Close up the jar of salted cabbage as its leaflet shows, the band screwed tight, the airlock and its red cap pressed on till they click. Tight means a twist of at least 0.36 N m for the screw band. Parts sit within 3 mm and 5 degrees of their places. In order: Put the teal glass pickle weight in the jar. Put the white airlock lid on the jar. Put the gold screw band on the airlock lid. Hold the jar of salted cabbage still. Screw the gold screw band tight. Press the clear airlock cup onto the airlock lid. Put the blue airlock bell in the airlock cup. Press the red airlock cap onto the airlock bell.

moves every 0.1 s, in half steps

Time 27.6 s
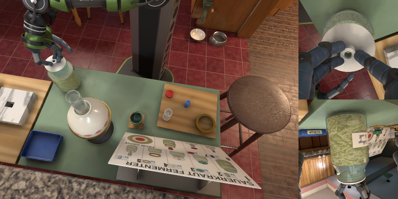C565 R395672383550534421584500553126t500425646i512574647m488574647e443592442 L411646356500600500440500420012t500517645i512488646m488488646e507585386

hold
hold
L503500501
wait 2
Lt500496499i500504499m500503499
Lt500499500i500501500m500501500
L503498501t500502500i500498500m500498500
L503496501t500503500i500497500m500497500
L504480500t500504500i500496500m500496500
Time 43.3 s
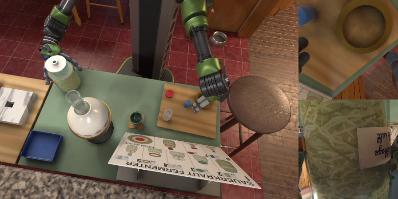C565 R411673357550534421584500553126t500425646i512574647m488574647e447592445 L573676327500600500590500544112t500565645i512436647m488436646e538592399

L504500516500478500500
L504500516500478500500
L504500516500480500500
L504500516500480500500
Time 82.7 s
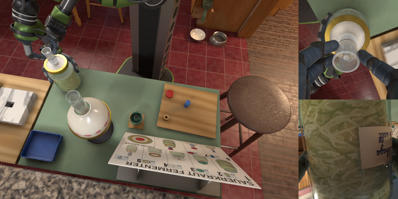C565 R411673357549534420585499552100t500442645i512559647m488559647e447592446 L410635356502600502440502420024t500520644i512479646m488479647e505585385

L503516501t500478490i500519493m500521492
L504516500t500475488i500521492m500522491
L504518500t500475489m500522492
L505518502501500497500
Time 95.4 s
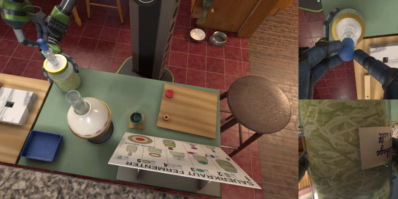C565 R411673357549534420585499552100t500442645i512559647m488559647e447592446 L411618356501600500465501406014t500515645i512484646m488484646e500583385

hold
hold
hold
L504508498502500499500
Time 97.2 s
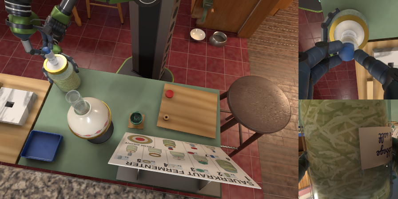C565 R411673357549534420585499552100t500442645i512559647m488559647e447592446 L411628356502600503465504406015t500516645i512484646m488484647e501583385

Lt500502500i500498500m500498500
Lt500503500i500496500m500496500
L504496500t500504500i500495500m500496500
L506482500t500512500i500488500m500488500
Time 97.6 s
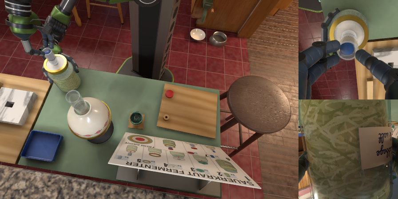C565 R411673357549534420585499552100t500442645i512559647m488559647e447592446 L411628356502600503465504406023t500520645i512479646m488480647e501583385

L514468498t500520500i500481500m500481500
L536466498t500519500i500482500m500482500
Rt500535499i500472500m500473500 L560474495500498500500i500488500
L592490492500496500500
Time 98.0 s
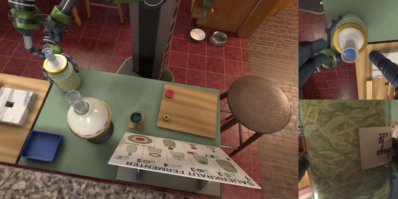C565 R411673357549534420585499552100t500442645i512559647m488559647e447592446 L418623355501600503466503406061t500540645i512461646m488462647e505585385

L612502489498496501500
L625518488497494499500
L625530488497494499500m500499500
L623542488497494499500
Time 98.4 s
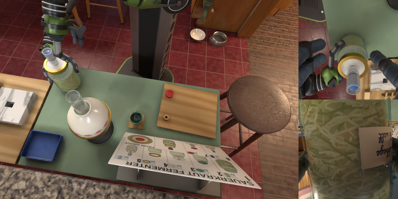C565 R411673357549534420585499552100t500442645i512559647m488559647e447592446 L440626353501600502469502405063t500541645i512460646m488461647e523590388

L619548490498492501500
L617554491498490501500
L617556491498490501500
L617558489497488499500
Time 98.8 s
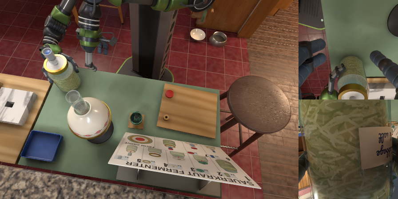C565 R411673357549534420585499552100t500442645i512559647m488559647e447592446 L461636351500600501474501403063t500541645i512460646m488460647e544592393

L617558489497486499500
L615556490498482501500
L615556490498480501500
L615556490498478501500
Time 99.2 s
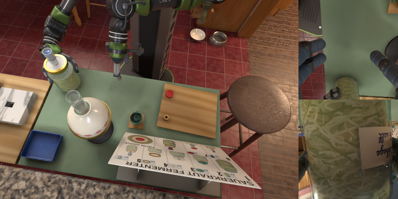C565 R411673357549534420585500552100t500442645i512559647m488559647e447592446 L481647349500600500485500401063t500541645i512460646m488460647e561589401

L617558491499474498500
L617558491499470498500
L615558490499466498500
L613558490498462501500
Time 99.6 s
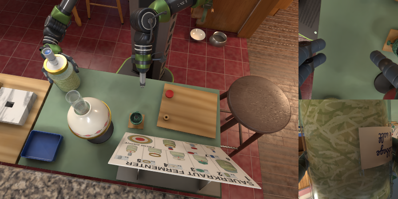C565 R411673357549534420585500552100t500442645i512559647m488559647e447592446 L502657347500600501505501400063t500541645i512460646m488460647e570585412

L611556491498460501500
L607556491498458501500
L600556491499456498500
L592558492499456498500
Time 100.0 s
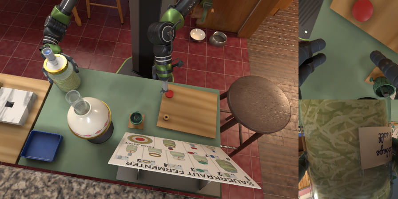C565 R411673357549534420585500552100t500442645i512559647m488559647e447592445 L521668345499600501531501405063t500541645i512460646m488460647e568582424

L585558491499458498500
L569554493499466498500
L552546494499474498500
L530530499
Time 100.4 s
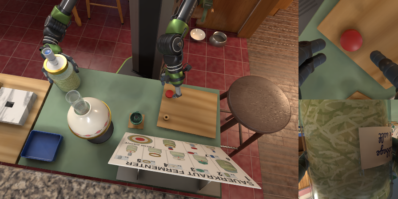C565 R411673357549534420585500552100t500442645i512559647m488559647e447592446 L533677344500600501550501413063t500541645i512460646m488460647e558582428

hold
hold
L502500499
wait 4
L500500500
hold
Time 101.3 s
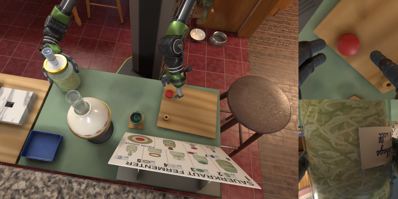C565 R411673357549534420585500552100t500442645i512559647m488559647e447592446 L534678344500600500550500414063t500541645i512460646m488460647e557583428

hold
L499516498t500495500i500505500m500505500
L498534496498498501500
L498544496t500495500i500505500m500505500
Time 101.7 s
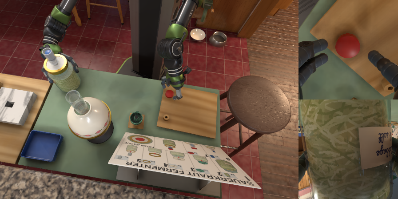C565 R411673357549534420585500552100t500442645i512559647m488559647e447592445 L533682343500600500551500414056t500537645i512464646m488464647e556583427

L500542500t500495500i500505500m500505500
L500526500t500495500i500505500m500505500
Lt500495500i500505500m500505500
Lt500495500i500505500m500505500
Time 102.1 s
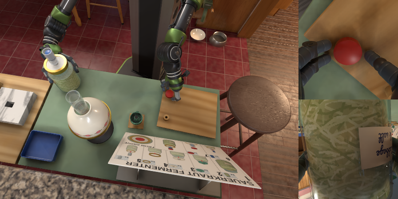C565 R411673357549534420585500552100t500442645i512559647m488559647e447592446 L533686343500600500551500414046t500531645i512469647m488468647e555584425

L503502501t500495500i500505500m500505500
Lt500495500i500505500m500505500
Lt500495500i500505500m500505500
Lt500495500i500505500m500505500
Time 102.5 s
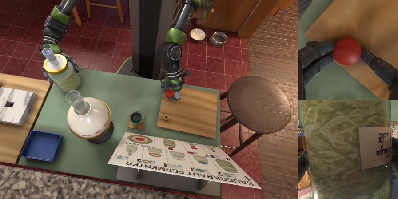C565 R411673357549534420585500552100t500442645i512559647m488559647e447592445 L533686343500600500551500414037t500526646i512473647m488471647e555584425

Lt500501500i500501500m500505500
Lt500501500m500505500
Lm500505500
Lm500505500
Lt500495499i500504499m500504499
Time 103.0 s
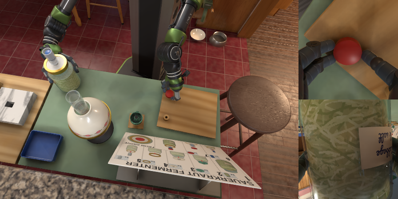C565 R411673357549534420585500552100t500442645i512559647m488559647e447592445 L533686343500600500551500414036t500527646i512473647m488475647e555584425

Lt500484495i500512497m500511497
Lt500474490i500519494m500519494
Lt500473488i500521493m500521492
Li500523492m500522492
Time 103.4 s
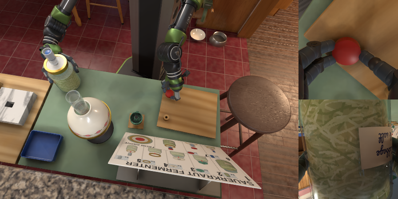C565 R411673357549534420585500552100t500442645i512559647m488559647e447592446 L533686343500600500551500414031t500523644i512474646m488476646e555584425

Lt500476490
hold
Lm500522492
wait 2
L501478502500502500500
L494454502500504500500
L480430504500514500500
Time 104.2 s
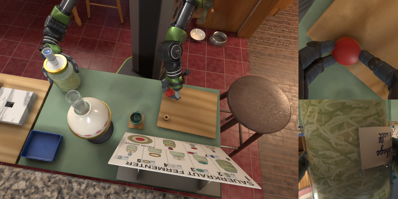C565 R411673357549534420585499552100t500442645i512559647m488559647e447592446 L533683343500600500550500414030t500523644i512474646m488476646e556584426

L461420505500524500500
L441426509500534500500
L428438508500540500500
L419448509501544502500
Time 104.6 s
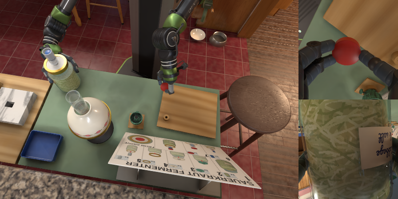C565 R411673357549534420585500552100t500442645i512559647m488559647e447592445 L524670344500600500534499406030t500523644i512474646m488476646e565582426

L413452510501546502500
L408450512501546502500
L401448512500546500500
L395444513503544501500
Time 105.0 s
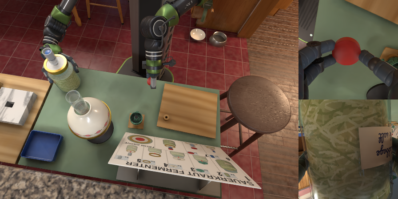C565 R411673357549534420585500552100t500442645i512559647m488559647e447592446 L507661346500600499505499400030t500523644i512474646m488476646e571583417

L389440513503544501500
L387438514503542501500
L385438515500538500500
L383438516501534502500
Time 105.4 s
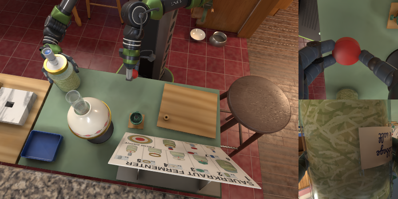C565 R411673357549534420585500552100t500442645i512559647m488559647e447592446 L487650348500600500479500402030t500523644i512474646m488476646e566587405

L383438516501530502500
L383436516501528502500
L384436513500526500500
L384436513500524500500
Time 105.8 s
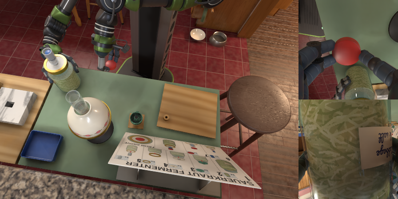C565 R411673357549534420585499552100t500442645i512559647m488559647e447592446 L465639350500600500462500408030t500523644i512474646m488476646e553591396

L382438514500520500500
L383440516503518501500
L381444516503516501500
L379452515501516502500
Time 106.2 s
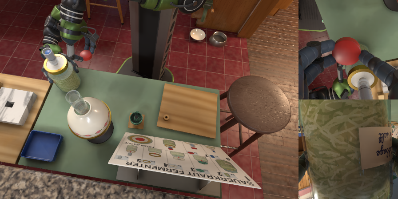C565 R411673357549534420585499552100t500442645i512559647m488559647e447592446 L444628353500600500451500413030t500523644i512474646m488476646e533592390

L376462514500516500500
L374478515500514500500
L377492516501512502500
L400508515501510502500
